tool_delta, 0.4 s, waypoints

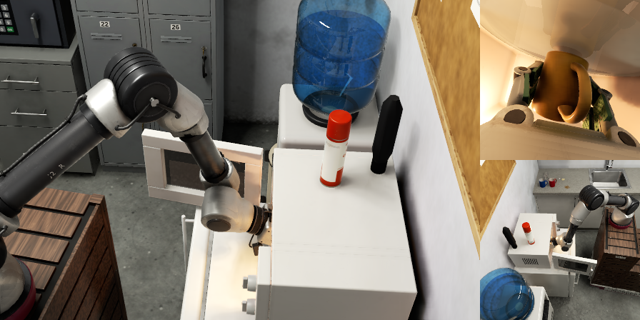R 200 1119 939, 92 38 1, -1 0 100, 66. Camera 1936, 1 68 73, 100 -2 0

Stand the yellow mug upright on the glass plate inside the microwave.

R505500506501499500490
